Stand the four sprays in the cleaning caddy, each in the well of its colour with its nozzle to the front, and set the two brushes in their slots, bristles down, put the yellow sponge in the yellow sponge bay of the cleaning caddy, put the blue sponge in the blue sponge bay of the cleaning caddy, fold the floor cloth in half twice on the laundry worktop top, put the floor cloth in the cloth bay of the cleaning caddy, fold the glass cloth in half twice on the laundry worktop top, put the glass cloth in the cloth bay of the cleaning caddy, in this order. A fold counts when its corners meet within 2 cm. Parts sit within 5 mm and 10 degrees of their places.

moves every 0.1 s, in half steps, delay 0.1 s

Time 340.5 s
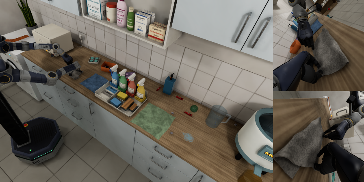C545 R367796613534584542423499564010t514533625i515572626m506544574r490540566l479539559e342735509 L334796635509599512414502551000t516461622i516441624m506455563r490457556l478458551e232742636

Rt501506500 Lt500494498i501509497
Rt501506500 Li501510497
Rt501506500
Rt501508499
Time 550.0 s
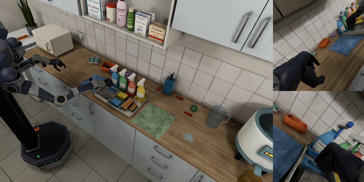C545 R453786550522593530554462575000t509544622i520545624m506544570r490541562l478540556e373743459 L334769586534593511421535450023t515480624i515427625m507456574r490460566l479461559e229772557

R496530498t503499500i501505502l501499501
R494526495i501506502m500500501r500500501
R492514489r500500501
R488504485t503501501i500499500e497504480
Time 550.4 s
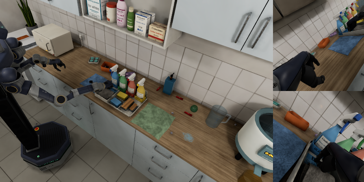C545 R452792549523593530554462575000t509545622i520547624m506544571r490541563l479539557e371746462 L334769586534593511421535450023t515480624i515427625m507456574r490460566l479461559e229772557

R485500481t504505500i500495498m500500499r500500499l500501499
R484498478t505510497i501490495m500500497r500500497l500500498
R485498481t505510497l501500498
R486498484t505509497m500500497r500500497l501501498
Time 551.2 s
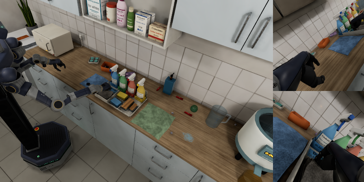C545 R447792542523593530554462575000t512551621i522543623m506544566r490541559l479540553e368750452 L334769586534593511421535450023t515480624i515427625m507456574r490460566l479461559e229772557

R490496488i498492496
R491492491m500500497r500501499l500501499
R491488491t508507498m500501498
R493486492r499501499
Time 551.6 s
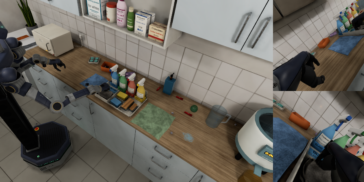C545 R446791540523593530554462575000t508549622i518542622m506545564r490542557l479541552e367751449 L334769586534593511421535450023t515480624i515427625m507456574r490460566l479461559e229772557

R495484493r499501499l500501499
R495480493
R494478495
R494476495e506490488
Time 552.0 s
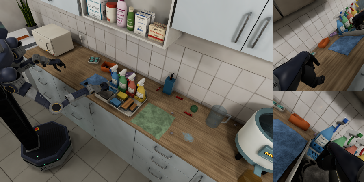C545 R445788539523593530554462575000t508549621i518542622m506545563r490543556l478542551e367750447 L334769586534593511421535450023t515480624i515427625m507456574r490460566l479461559e229772557

R494468495e507486486
R494458495
R494446490
R494442486
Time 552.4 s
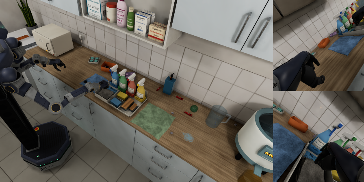C545 R444780537523593530554462575000t508549621i518542622m506545563r490543556l478542551e368748444 L334769586534593511421535450023t515480624i515427625m507456574r490460566l479461559e229772557

R494448486
R496458487t507494503i498509503m500499501r500500502l501499502
R496476491m500498505r500498505l501498504
Rm500498507r500498507l501498506
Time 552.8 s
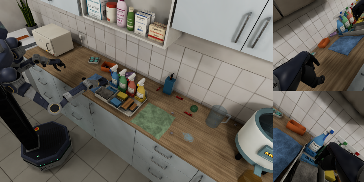C545 R443770534523593530554462575000t507548622i518544623m506545564r490543557l478541552e369745440 L334769586534593511421535450023t515480624i515427625m507456574r490460566l479461559e229772557

Rt507500501i500502501m500499507
Rm500500503r500500502
Ri501502501r500500499l500500499
Rt506495502i500507502r501500500l501500500
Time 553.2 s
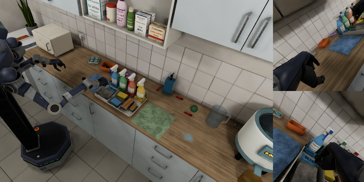C545 R443770534523593530554462575000t508548622i519545624m506544570r490541562l479540556e369745440 L334769586534593511421535450023t515480624i515427625m507456574r490460566l479461559e229772557

Rm500500502r500500502l500500501
Ri500506502m500500503l500500503
Rt505495501m500500503r500500503
Rm500500502
Ri500507502
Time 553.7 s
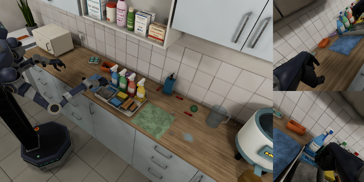C545 R443770534523593530554462575000t508547622i519545624m506544573r490541565l478540559e369745440 L334769586534593511421535450023t515480624i515427625m507456574r490460566l479461559e229772557

Rt504496502i501506502m500500501
Rt504497502i501505502
Rt504497501
Rt503496501i500507502
Rt503495501i501506502
Rt503499500i501503501m500500499
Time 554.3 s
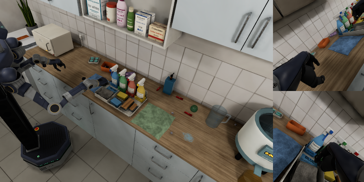C545 R443770534523593530554462575000t509547621i520545624m506544574r490541565l478540559e369745440 L334769586534593511421535450023t515480624i515427625m507456574r490460566l479461559e229772557

R496502500497500501500m500500497r500500498l501500498
R488514496490500506500t503499501i501502501r500500497
R479528493482500513500m500500497l500500497
R469542490474500520500t502498501m500500497r500500497e518476509
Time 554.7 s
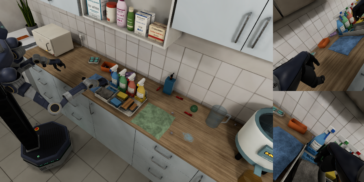C545 R442772533519595526556468577000t509547621i521546624m506544571r490541563l479540557e369744440 L334769586534593511421535450023t515480624i515427625m507456574r490460566l479461559e229772557

R465550489470500523500
R472544490474502520500t502498501i500503501m500500499
R479538493479500514500r499500500
R488528496t502497501m500500501r500500501
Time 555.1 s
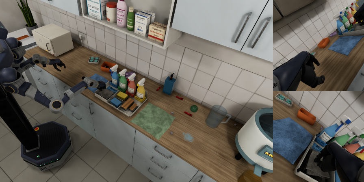C545 R435783531504600506559493580000t509547621i521547624m506544569r490541561l478540556e372740443 L334769586534593511421535450023t515480624i515427625m507456574r490460566l479461559e230772557

R495524497496500503500r500500501l501500501
R496524498i501503501m500500502r500500501
R496522498t502498501m500500501
R496520498t503500500i501498499
